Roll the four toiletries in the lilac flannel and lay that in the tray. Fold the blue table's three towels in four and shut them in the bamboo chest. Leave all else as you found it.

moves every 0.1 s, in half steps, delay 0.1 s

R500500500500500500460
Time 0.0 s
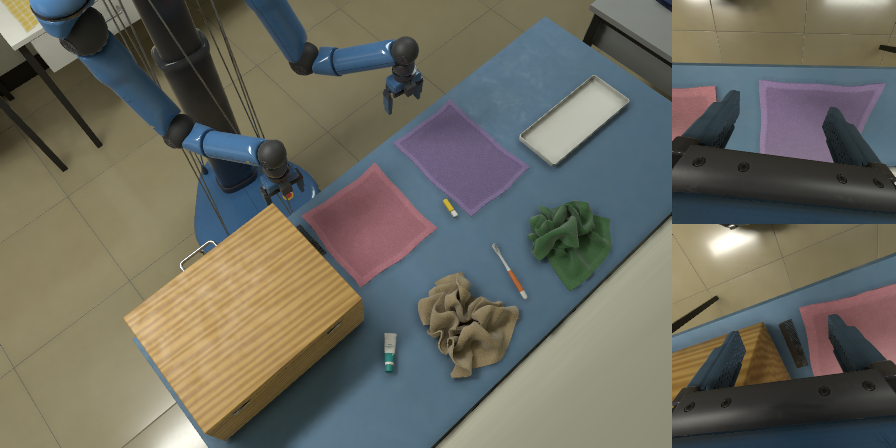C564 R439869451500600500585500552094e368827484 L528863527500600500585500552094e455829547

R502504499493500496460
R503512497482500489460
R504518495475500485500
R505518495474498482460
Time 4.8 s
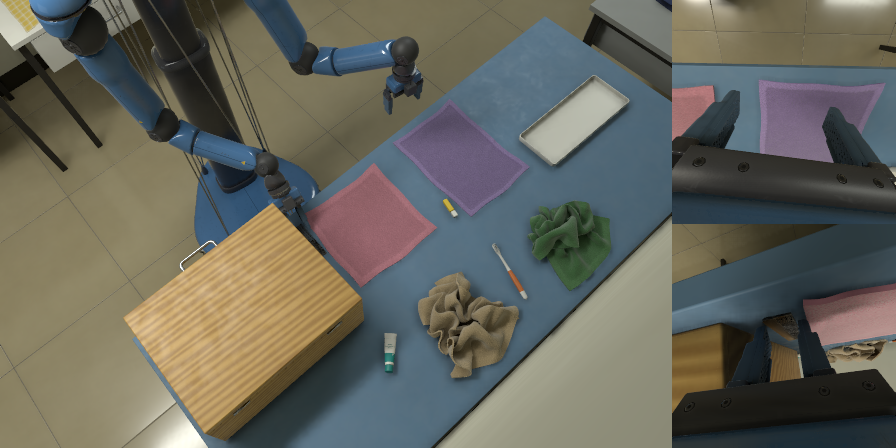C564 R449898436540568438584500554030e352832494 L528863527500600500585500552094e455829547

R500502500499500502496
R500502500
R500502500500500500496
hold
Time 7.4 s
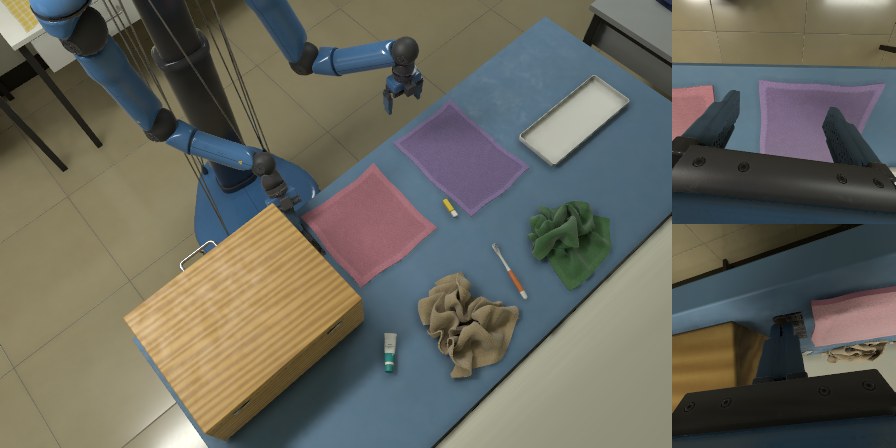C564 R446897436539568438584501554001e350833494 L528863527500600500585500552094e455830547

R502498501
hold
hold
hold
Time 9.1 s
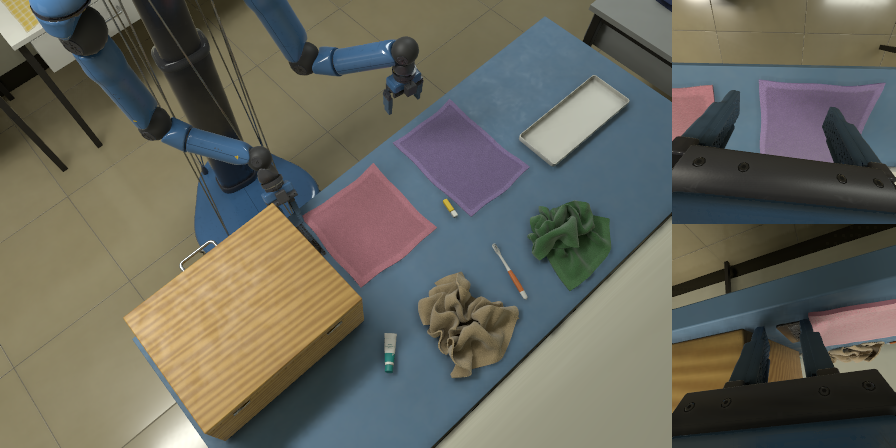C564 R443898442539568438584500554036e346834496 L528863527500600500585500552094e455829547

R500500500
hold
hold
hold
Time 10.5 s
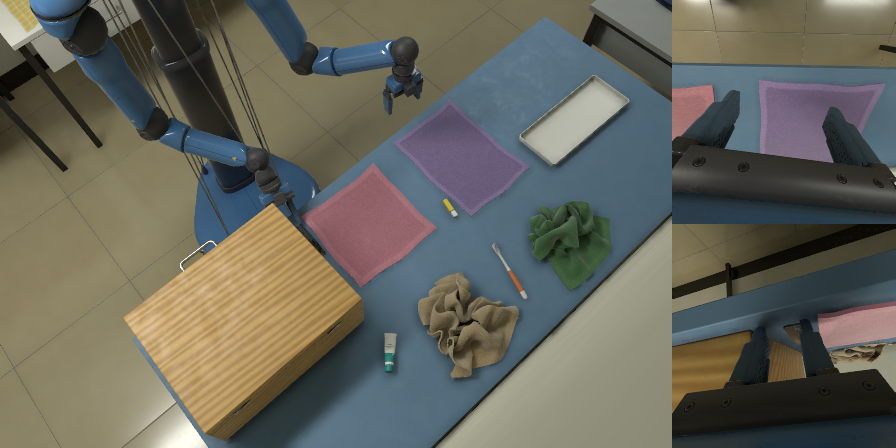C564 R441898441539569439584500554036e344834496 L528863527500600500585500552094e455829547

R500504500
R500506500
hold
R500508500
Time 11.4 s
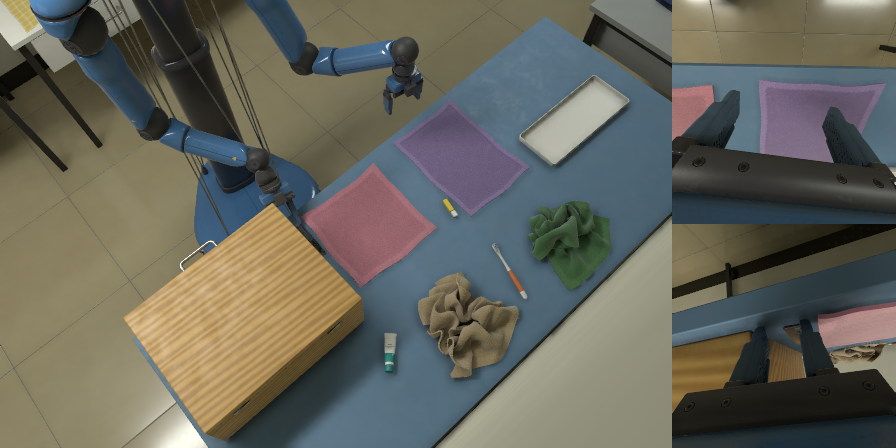C564 R441898441539569439584500554036e344834496 L528863527500600500585500552094e455830547

R500500500
hold
R501500502
R507500506
R509502511
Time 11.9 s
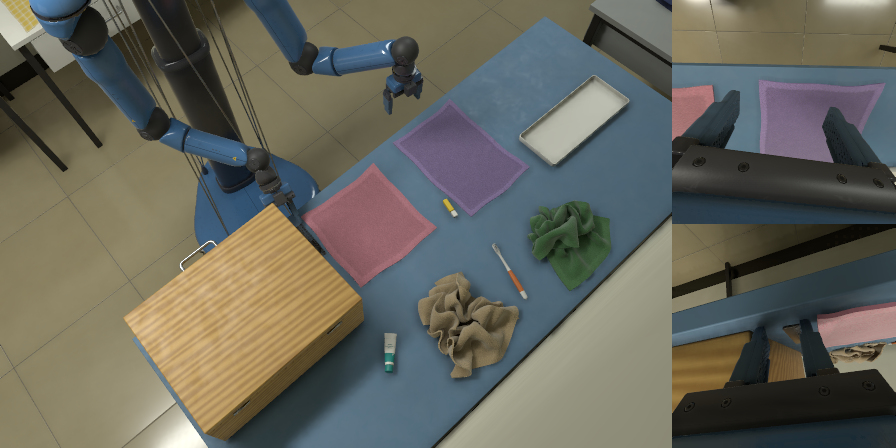C564 R441898441539568438584500554036e345834496 L528863527500600500585500552094e455829547

R513502514
R512502510
R511502499
R511502489
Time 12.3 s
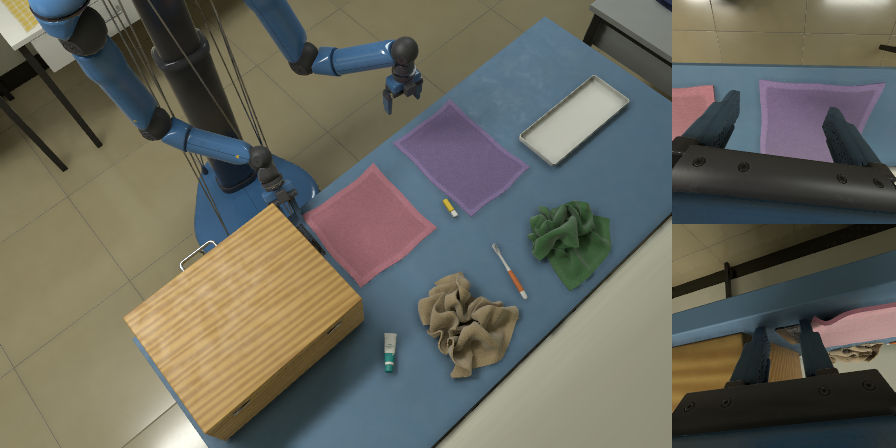C564 R443898443539568438584500554035e346834496 L528863527500600500586500552094e455829547

R511502482
R512502480
R514502479
R514502479
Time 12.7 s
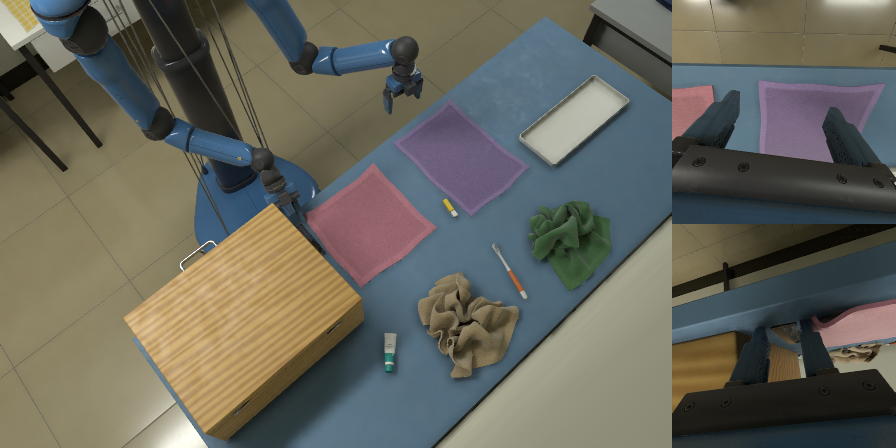C564 R445898441539569439584500554036e349833495 L528863527500600500585500552094e455829547

R514502481
R513502485
R501502498500500500500
hold
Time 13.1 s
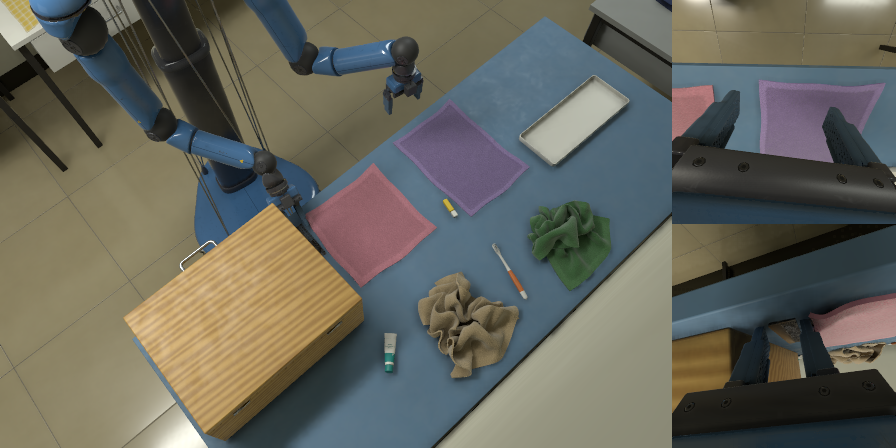C564 R447898438539569439584500554036e351833495 L528863527500600500585500552094e455829547

R500500500
hold
hold
hold
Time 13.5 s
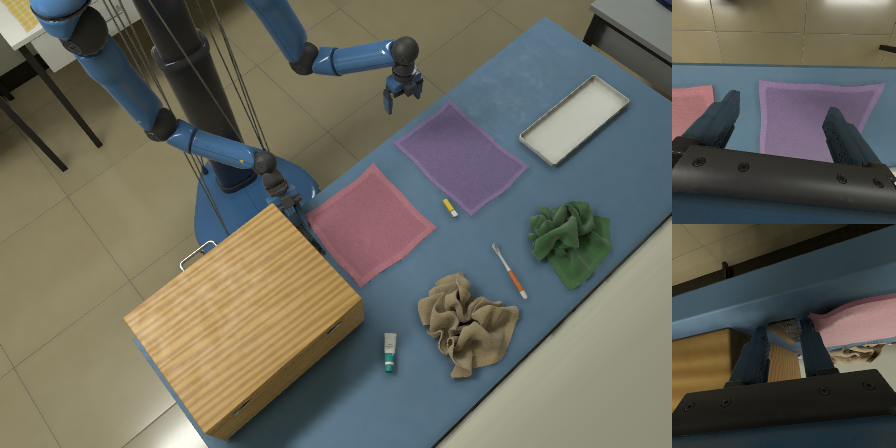C564 R447898438539569439584500554036e351833495 L528863527500600500585500552094e455829547

R499498498
R499498496498500499500
R502500494
R504500495
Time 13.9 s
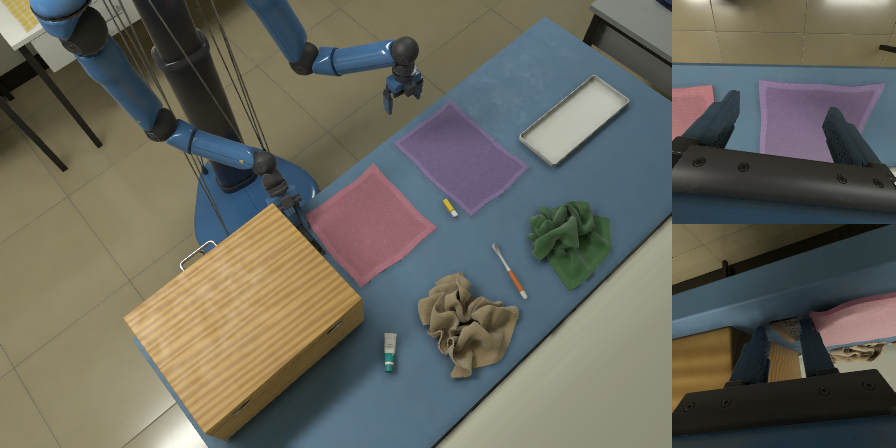C564 R447898438539568438584500554036e350833495 L528863527500600500585500552094e455829547

R505498495
R505500495
R504500495
R501500496
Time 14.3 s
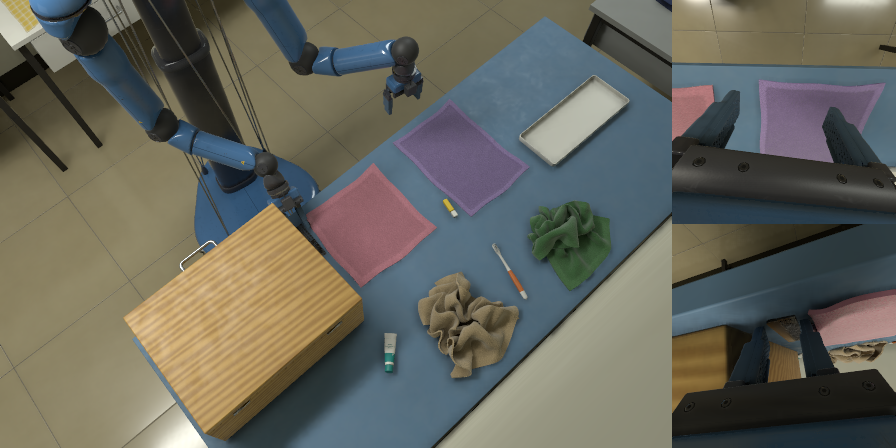C564 R448898437539568438584500554036e352833494 L528863527500600500585500552094e455829547

R501500498
R500502500
hold
hold
R500502500500500500496
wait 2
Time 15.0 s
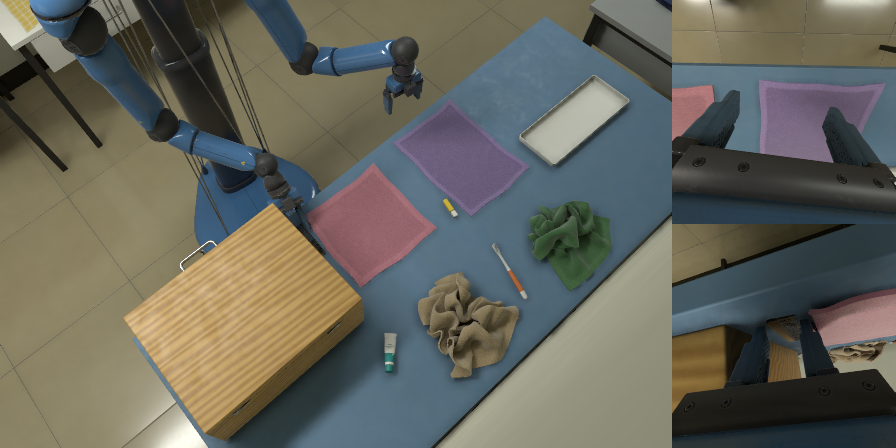C564 R448898436540568438584500554036e352832494 L528863527500600500585500552094e455829547

hold
R500502500500500500496
hold
R500502500502500501496
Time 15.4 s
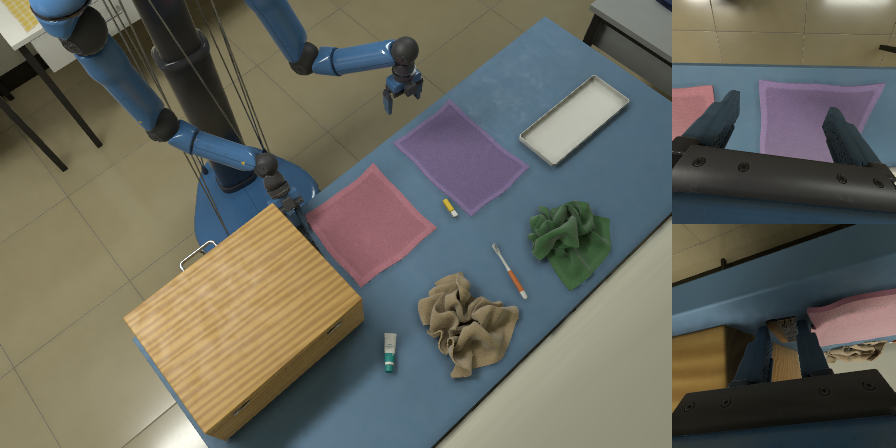C564 R448898436540568438584500554030e352833494 L528863527500600500585500552094e455829547

hold
hold
hold
R500496500500500500500
R500492500
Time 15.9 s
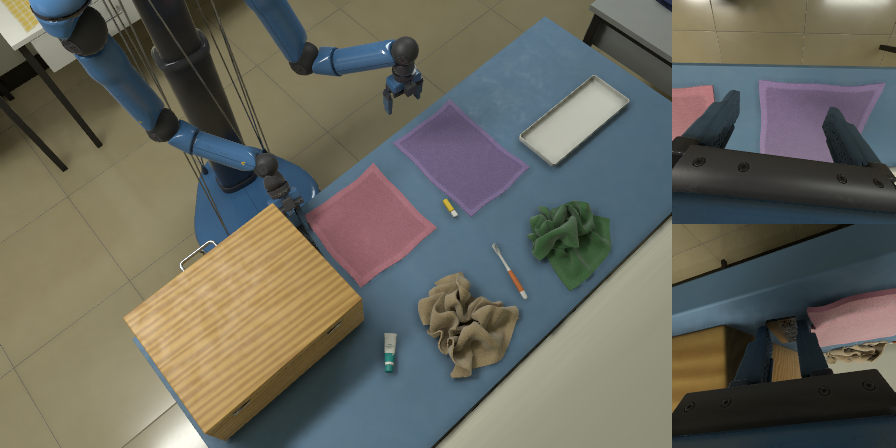C564 R448898436540568439584500554029e352832494 L528863527500600500585500552094e455829547

R499488502
R499486502
R503482505
R506476508
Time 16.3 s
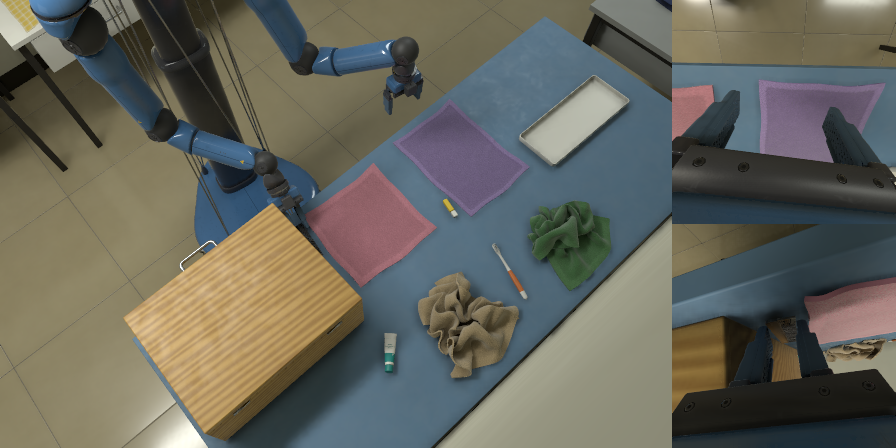C564 R448896437540568439584500554029e351833494 L528863527500600500585500552094e455829547

R506474510
R506472510
R508472510
R506476510
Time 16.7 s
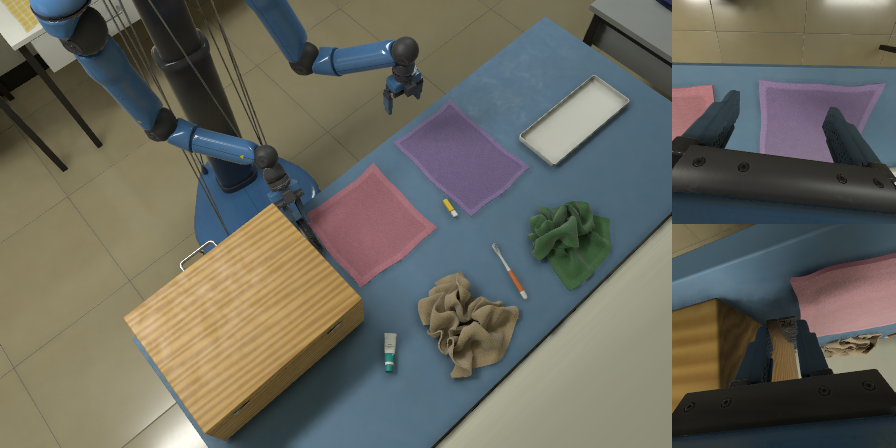C564 R449890439540568439584500554029e351833495 L528863527500600500585500552094e455829547

R503486505
R501494502
hold
hold
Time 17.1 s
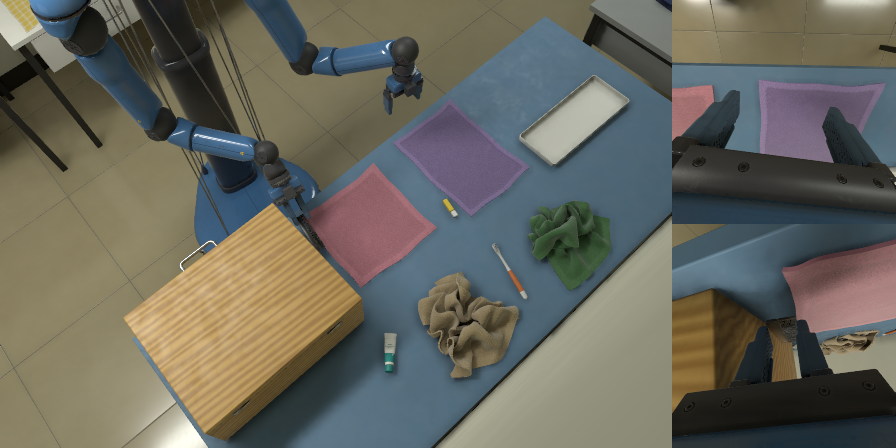C564 R450887440540568439584500554029e351833495 L528863527500600500585500552094e455829547

hold
B502503501
B507508503
B512513505
B517518506
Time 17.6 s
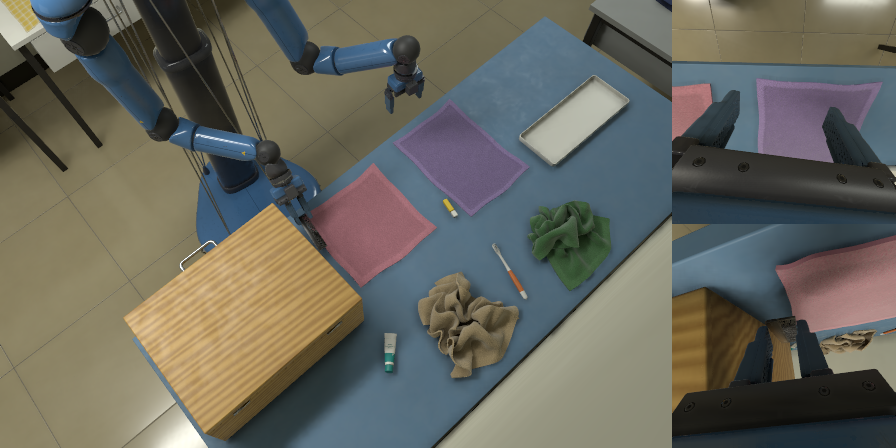C564 R453887440540568439584500555029e353833495 L530862528501600500585499552094e457829547

B521524508
B525528509
B529532511
B532535512
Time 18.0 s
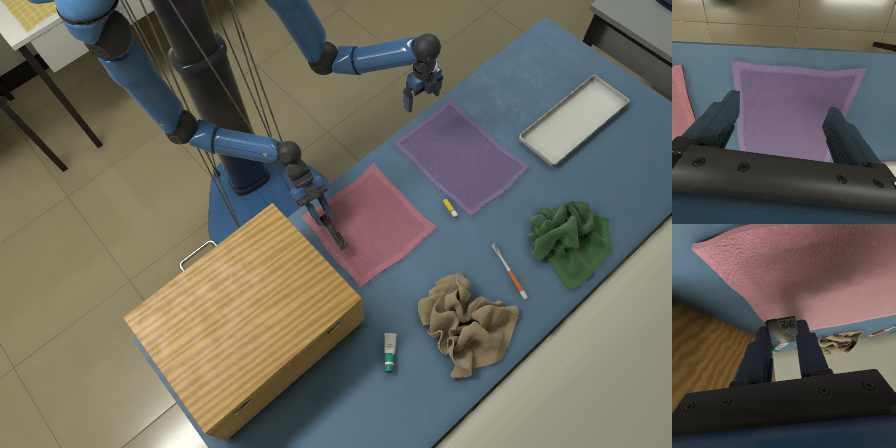C564 R470887439541568440582500557029e367833492 L546863529500600500584500555094e470830547

B533538513
B535539513
B537541514
B538542515
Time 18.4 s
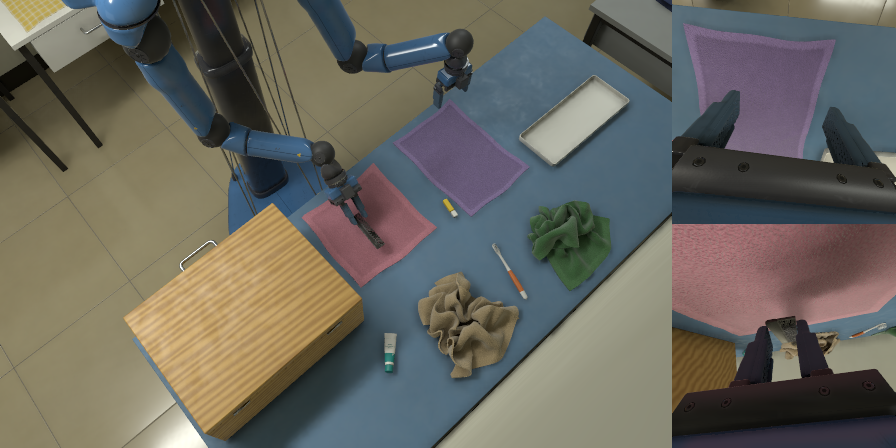C564 R497887439544568441580500560029e390833488 L569863532500600500582500558094e491829547

B537542515
B537542514
B536541513
B534538513
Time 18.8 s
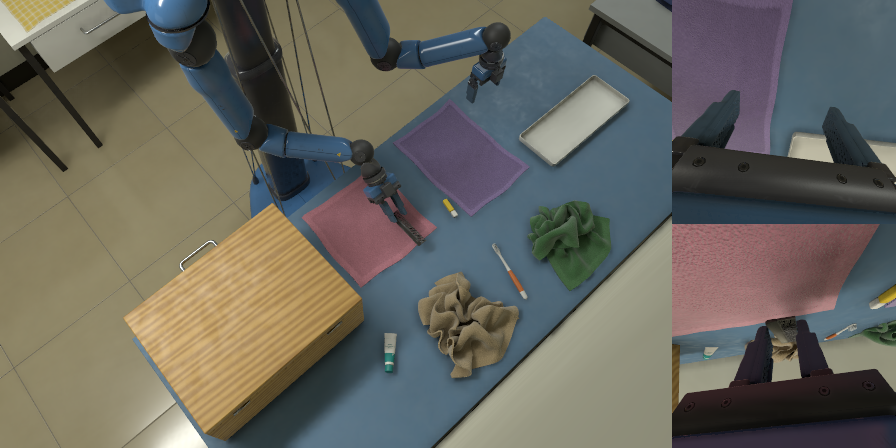C564 R526887441546568444577500563029e418833484 L594863536500600500579500561094e516829548

B532535512
R498498499 B529532511
B526529510
B522524509
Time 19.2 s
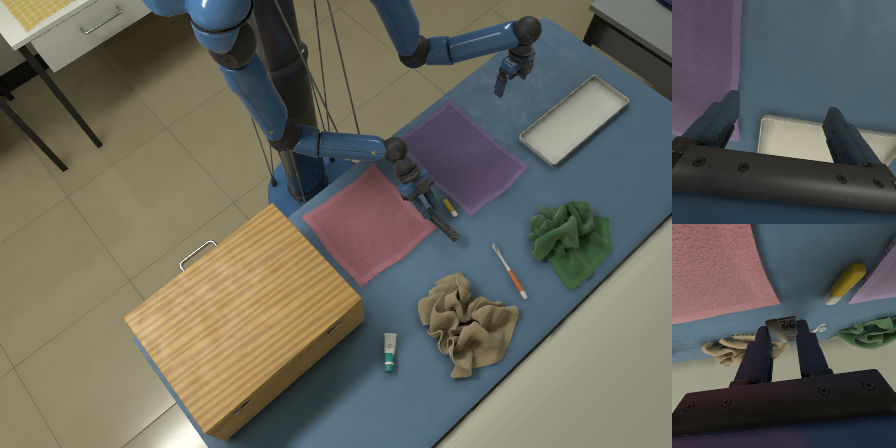C564 R550887443548568445575500566029e441833483 L615863541500600500577500564094e537829550

B517519507
B513514505
B508509503
hold
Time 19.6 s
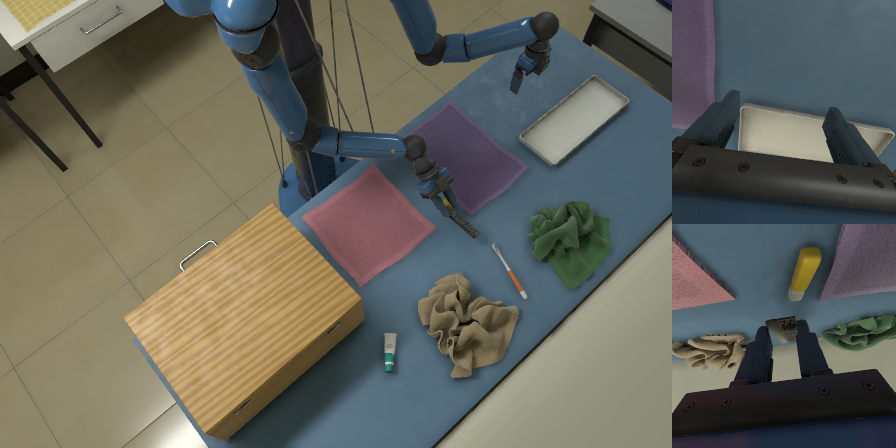C564 R563887444549568446574500568029e454833482 L625863544500600500575500566094e548829551

hold
hold
hold
hold
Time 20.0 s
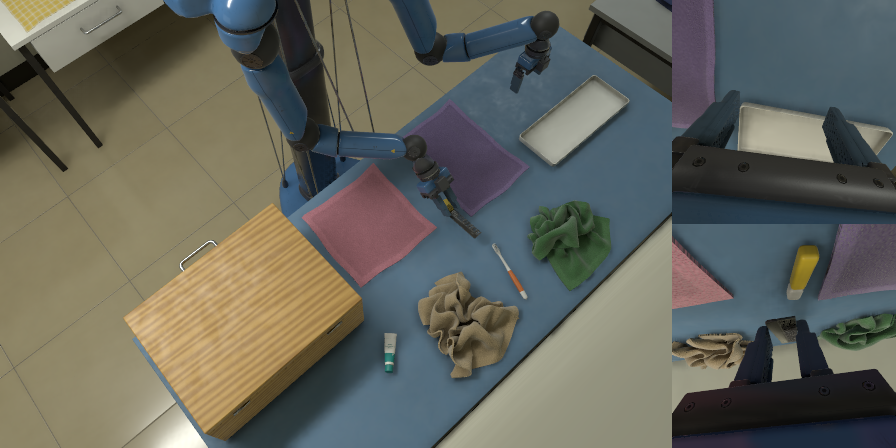C564 R562887444550568446574500568029e455833482 L625863544500600500575500566094e549829551

hold
hold
hold
hold
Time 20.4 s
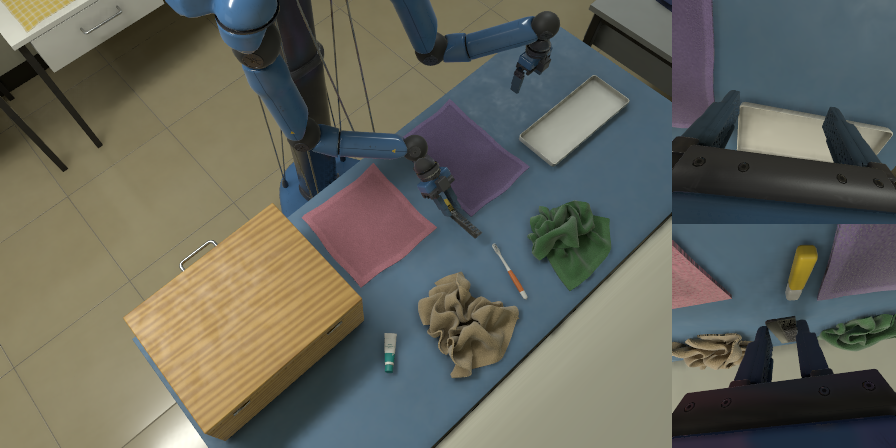C564 R563887444549568446574500568029e455833482 L625863544500600500575500566094e549829551

R497496520500486500500
R495494540500472500500
R495492548500468500500
R495492548501468498500
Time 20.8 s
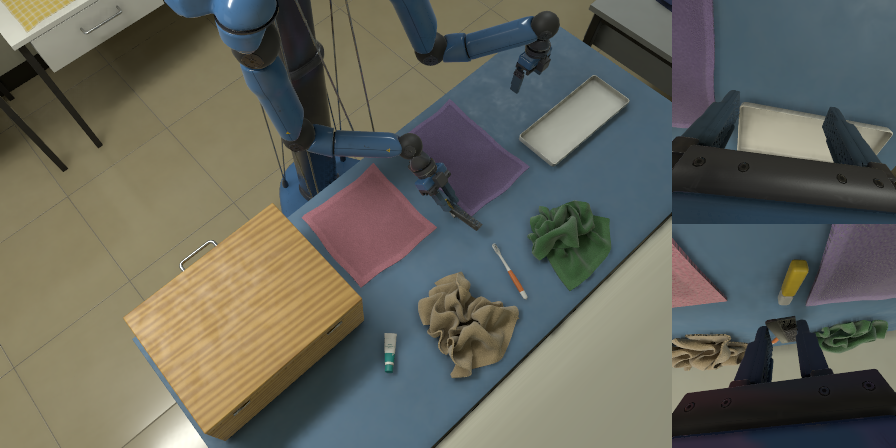C564 R562886450556568453564500577029e452833482 L625863544500600500575500566094e549829551

R495494546501468498500
R494496546500466500500
R493494548500466500500
R493494548500468500500
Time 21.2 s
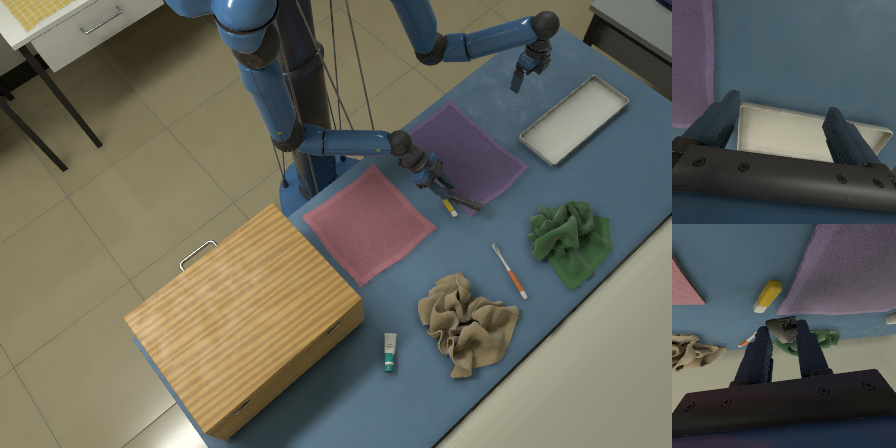C564 R561885461566568469543500590029e444834483 L625863544500600500575500566094e549829551

R493494548500468500500
R495494548500468500500
R493496548500468500500
R492498545500466500500
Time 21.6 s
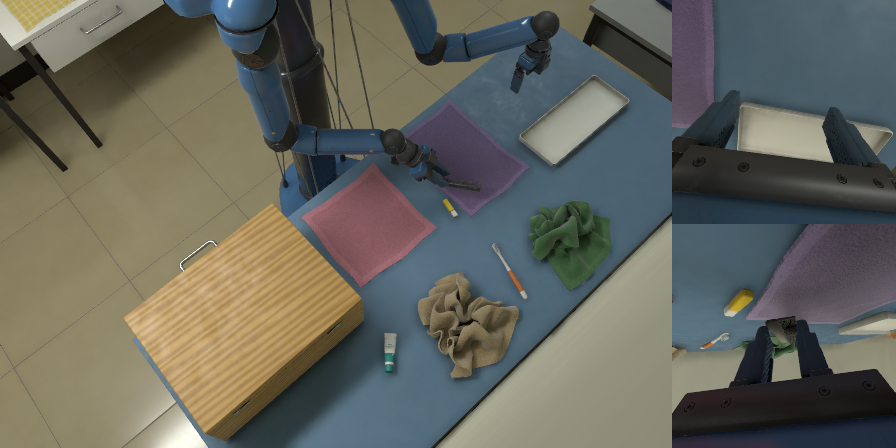C564 R560884471572568485520500598029e439834483 L625863544500600500575500566094e549829551

R490502543500466500500
R489506540500466500500
R487506540500466500500
R485506537500466500500
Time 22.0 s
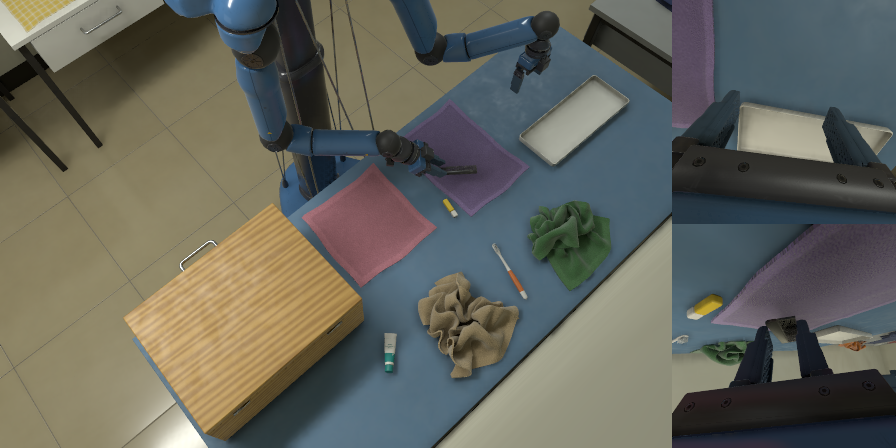C564 R558885481573568504494500600029e436834483 L625863544500600500575500566094e549829551

R485508537500464500500
R487510538500464500500
R487510538500466500500
R485508537500466500500
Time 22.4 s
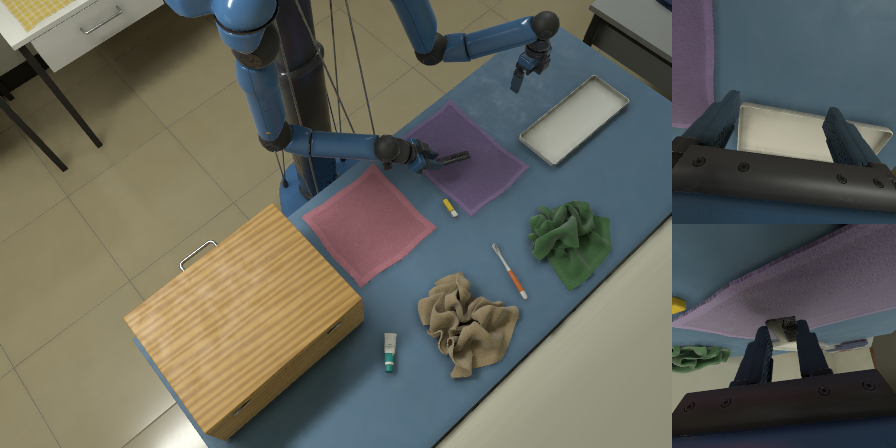C564 R555887489570568523468500595029e435834483 L625863544500600500575500566094e549829551

R484508537500466500500
R484510535500466500500
R485514533500466500500
R486516527502468501500
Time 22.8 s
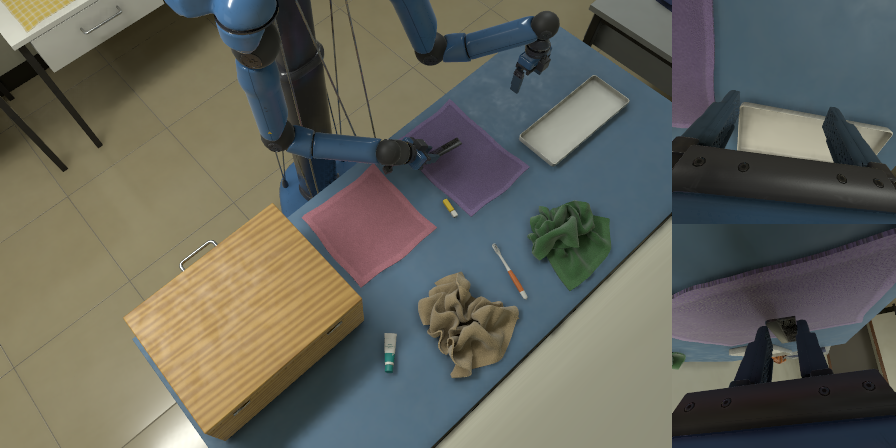C564 R552889497561568540445501583029e437834483 L625863544500600500575500566094e549829551

R490520520500480500500
R494522515
R493526510
R493528509
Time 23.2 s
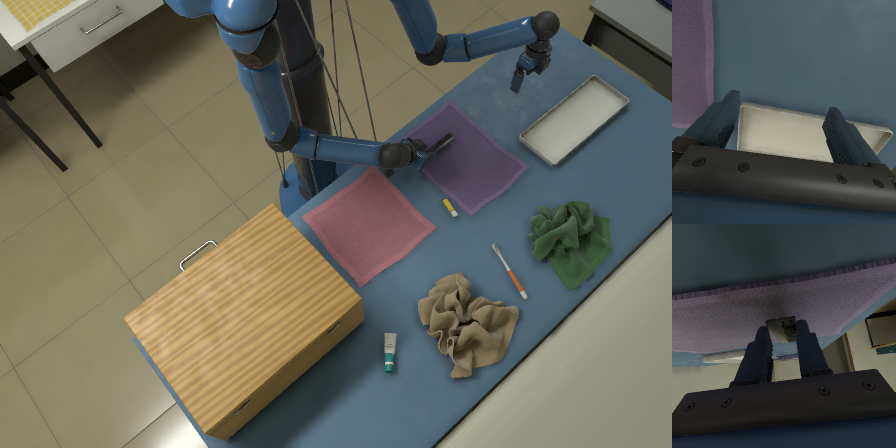C564 R550893501556568547435501576029e440834483 L625863544500600500575500566094e549829551

R497516503
R500504500
hold
hold
R498500499499500502513
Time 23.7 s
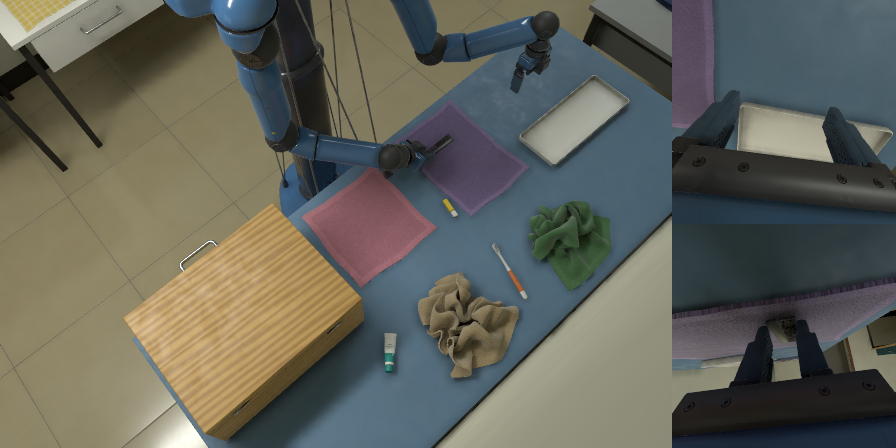C564 R549897502556568547435501576029e440834483 L625863544500600500575500566094e549829551

hold
hold
hold
hold
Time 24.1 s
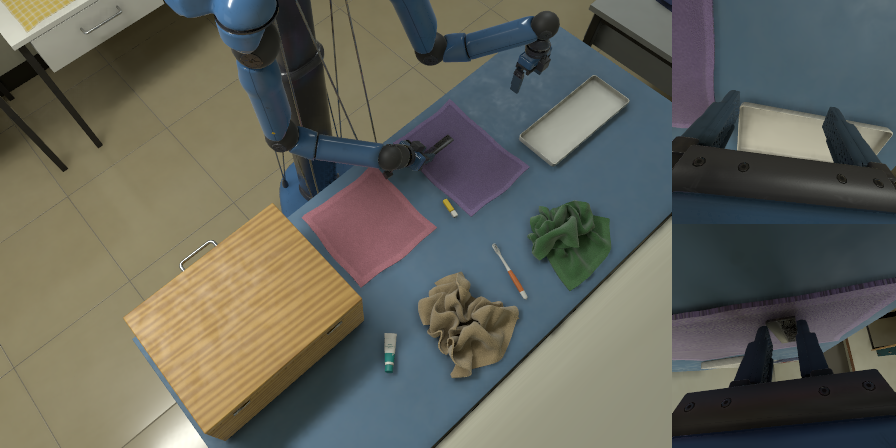C564 R549897502556569547435500576033e440834483 L625863544500600500575500566094e549829551

hold
hold
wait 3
R493472488500500500504 L490498485498502499492
R485446473500502500500 L479498469497502497485
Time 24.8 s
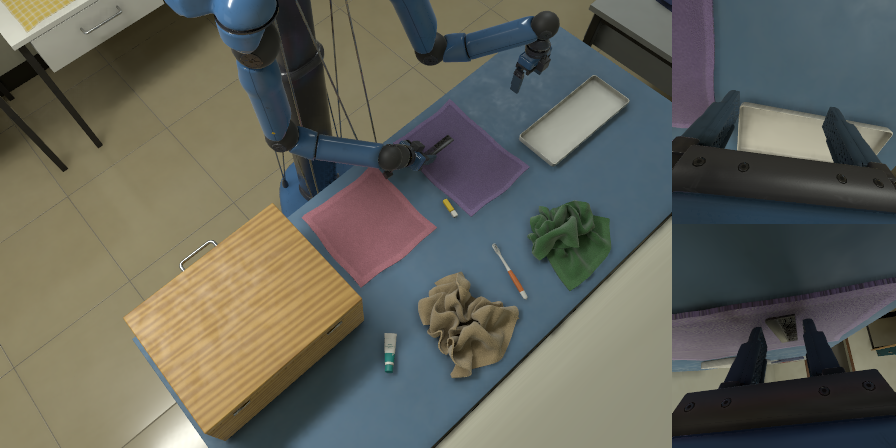C564 R549896502556569547435500576042e440834483 L625863544500600500575500566094e549829551

R482442460499512502500 L475498464497502497500
R484450454499524504500 L475498464495502496484
R484458452499530504500 L476498466495502496500
R483466448499530504500 L478498467497502497492
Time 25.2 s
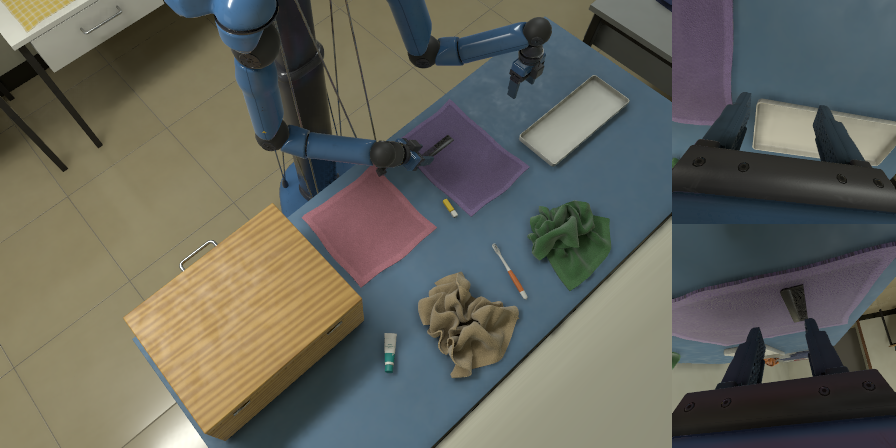C564 R545884493560570540445499584046e433834484 L619863536503600497576500564071e544831550

R484470444498530506500 L477500464497502497500
R484472444498530506503 L477498464495502496492
R482472443496530505500 L477498464495504496500
R482472443496530505500 L477498464497502497493
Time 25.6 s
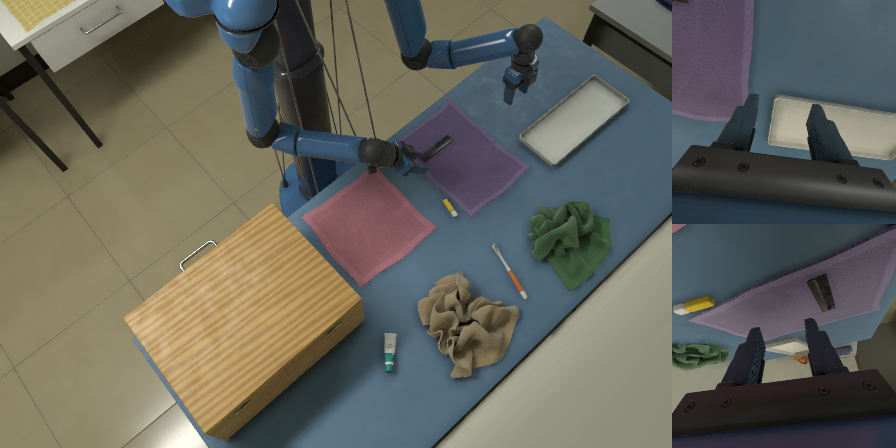C564 R541877481564573524466499594046e427833486 L614862528505600494578500563055e539832550

R482474443499530504500 L477498464497502497500
R482474443499532504503 L476498466495502496492
R483476441496532505500 L478498467495502496500
R484478439496530505500 L477500464496502499500
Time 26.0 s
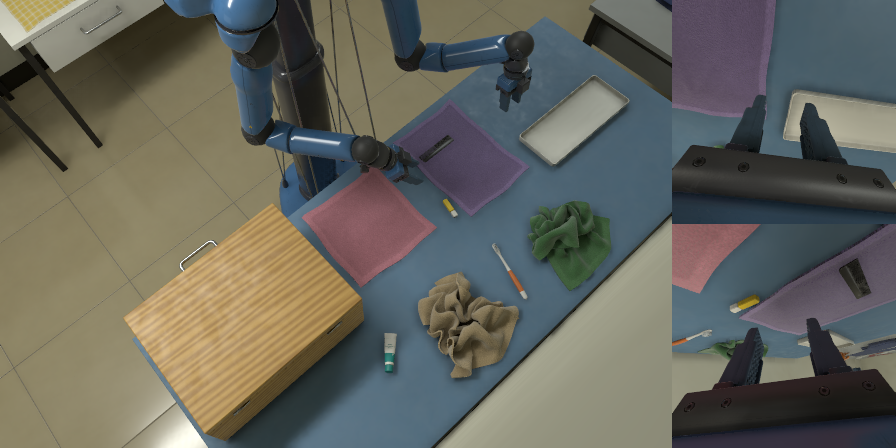C564 R537871468565575508489499599050e423833488 L609862520508599491579500562040e535833549

R485480440501530504500 L475500462496504499500
R488484439503532505500 L475498462
R489488435501534504500 L473498461500502500500
R489492435501534502500 L473500461
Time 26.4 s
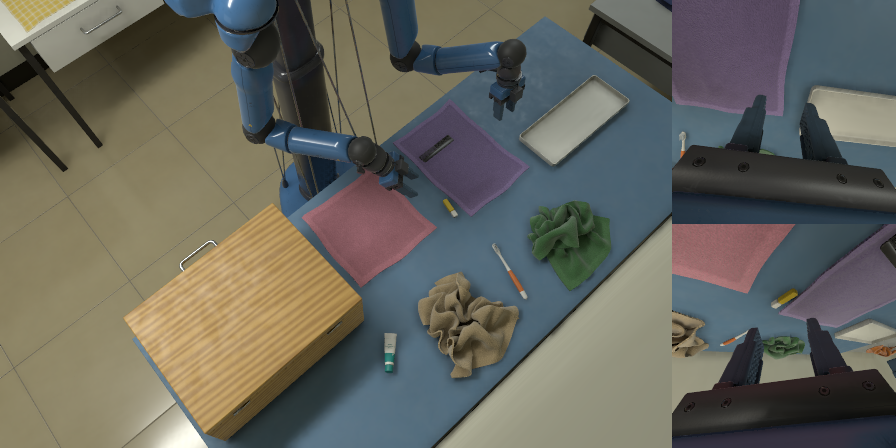C564 R534867454563578493513498599050e424833489 L604862512509599489580500560040e531834549

R489492435503532503500 L474500460500502500500
R490492433503532505500 L474498460
R491492433501534504500 L475498462500502500500
R489492435501534502500 L475498462
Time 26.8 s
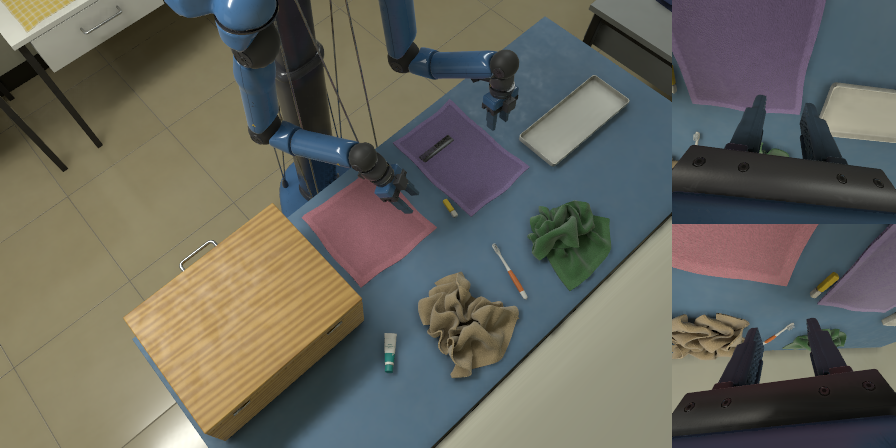C564 R531866440557580480537497593050e428833489 L598862503509599489581500559040e530834549

R489492435503532503500 L473498461500502500500
R488494437503532505500 L473498461498504499500
R489492435501534504500 L474500460
R487492434501534504500 L474500460499502502500
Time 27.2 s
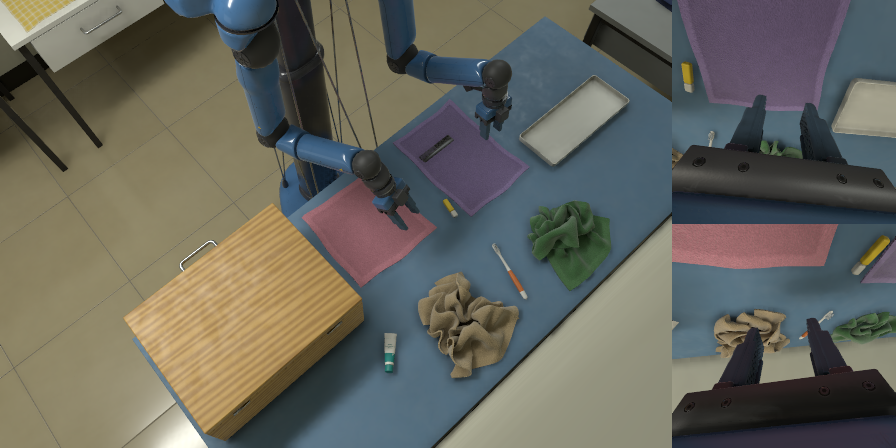C564 R529864425548581468559497581050e434834486 L592861495509599489582499558040e529834548

R487492436503532503500 L473498461
R487492436503532503500 L475498462500502500500
R488492437503534505500 L475500462500504500500
R488492437503534505500 L473500461
